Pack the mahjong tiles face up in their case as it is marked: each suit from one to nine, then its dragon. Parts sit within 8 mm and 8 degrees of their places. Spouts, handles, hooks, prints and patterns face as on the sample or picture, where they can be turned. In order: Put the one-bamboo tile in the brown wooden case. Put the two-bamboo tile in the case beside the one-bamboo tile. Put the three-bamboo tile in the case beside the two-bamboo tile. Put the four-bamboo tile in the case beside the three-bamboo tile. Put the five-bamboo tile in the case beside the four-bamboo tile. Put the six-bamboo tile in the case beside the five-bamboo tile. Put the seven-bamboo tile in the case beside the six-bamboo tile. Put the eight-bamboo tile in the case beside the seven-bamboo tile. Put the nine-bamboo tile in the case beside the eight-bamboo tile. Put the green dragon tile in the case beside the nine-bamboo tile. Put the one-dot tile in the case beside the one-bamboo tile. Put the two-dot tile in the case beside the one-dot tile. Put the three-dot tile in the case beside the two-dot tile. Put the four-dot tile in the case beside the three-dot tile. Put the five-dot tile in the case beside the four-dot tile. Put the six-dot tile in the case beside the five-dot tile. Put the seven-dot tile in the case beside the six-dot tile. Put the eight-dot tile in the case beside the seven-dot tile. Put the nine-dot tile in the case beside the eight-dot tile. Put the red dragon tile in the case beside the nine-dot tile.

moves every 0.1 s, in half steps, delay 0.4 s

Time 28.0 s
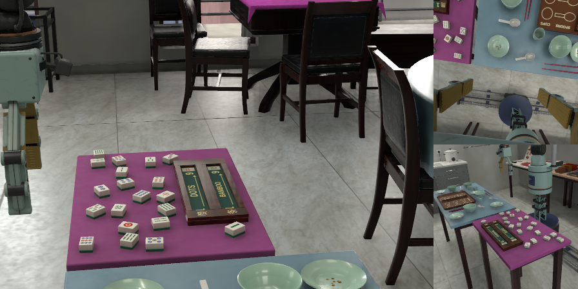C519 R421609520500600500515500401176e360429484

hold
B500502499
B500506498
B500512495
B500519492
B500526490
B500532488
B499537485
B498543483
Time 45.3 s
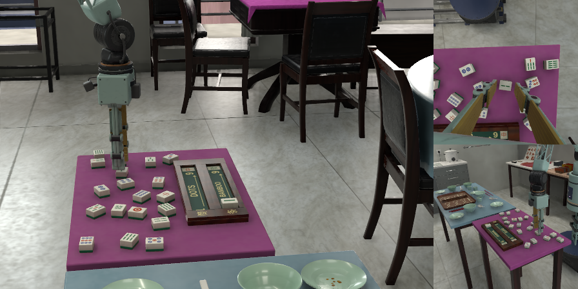C519 R434664702500600500503500600055e382478673

R500512500501500498460
R500504500501500498460
R500500500500500500460
R502500501500500500462
hold
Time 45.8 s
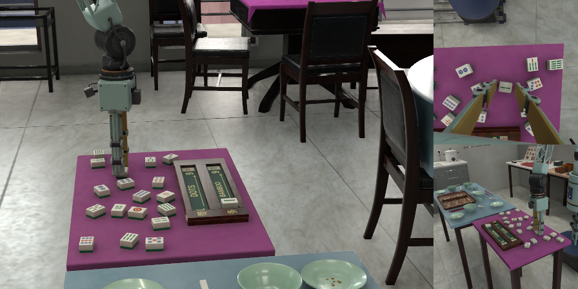C519 R434668702500600499503501600055e384481674

hold
R500488500
R501474498
R502460497500504500500
R511454493499508502500
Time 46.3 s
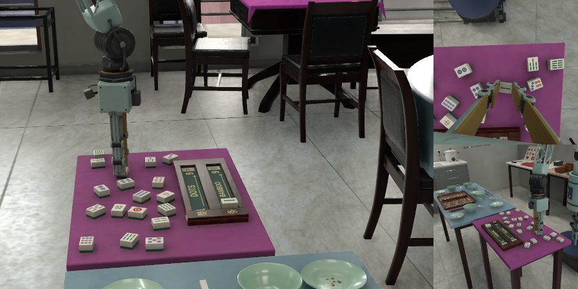C519 R434669703500600500503500600037e384481674

R528456480499520502500
R548468466499532502500
R569484450502540501500
R580496443500544500500
R588500438500546500500
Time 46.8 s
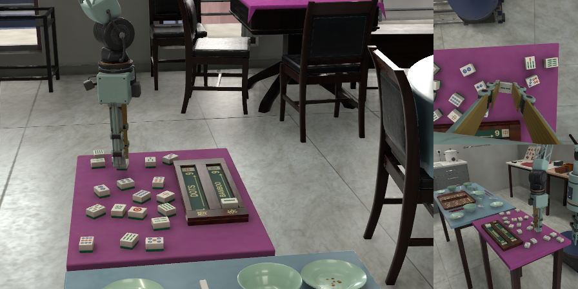C519 R435662702500600500506500600037e381476671

R588500438499544497500
R586502437498544496500
R586502437498546496500
R588500438498546496500
R588502438499544495500
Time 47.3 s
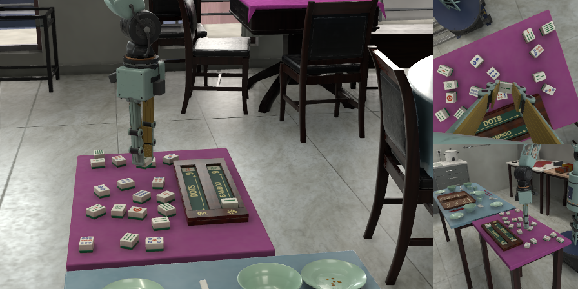C519 R453657689498600500541500591037e389478660

R588500438499544495500
R588500438498544496500
R588500438499544497500
R587502440500544496500
R578502447499544495500
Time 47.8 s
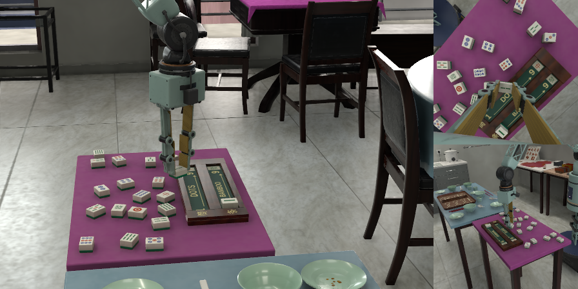C519 R476657672498600500575501566037e400487648

R564504455498540496500
R544506470498530496500
R525510482499518495500
R510506494
R502504501499502497500
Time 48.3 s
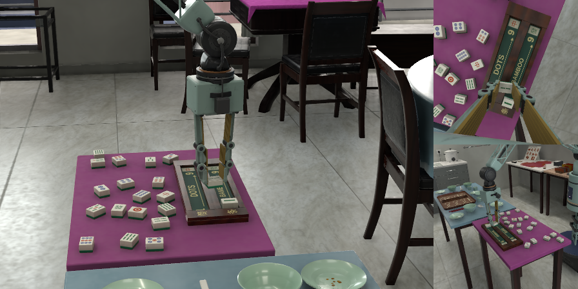C519 R499657656498600501596502530037e410500636

R499502502
hold
hold
R499510502
R500518500
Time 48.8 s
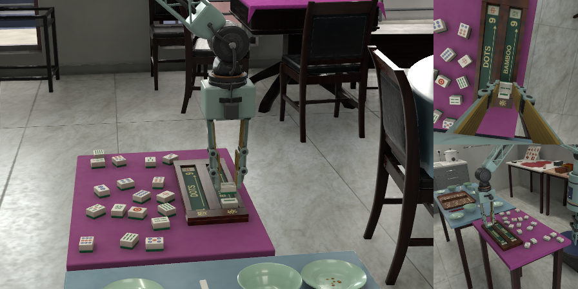C519 R506659652500600500599500514037e412504634

R500524500
R501522498
R501518498
R500514496
R499508497
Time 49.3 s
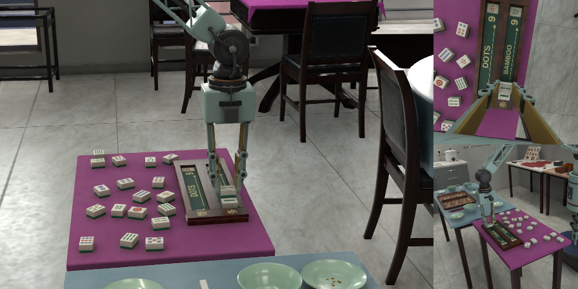C519 R506661652500600500599500514037e413505634

R501506498
R500504500
hold
hold
R500500500500500500517
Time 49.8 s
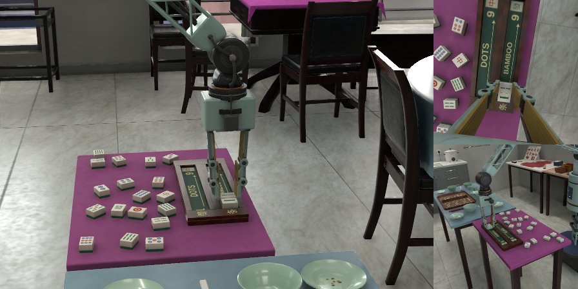C519 R506665651500600500599500514037e414508634

hold
hold
hold
hold
hold
R500496500
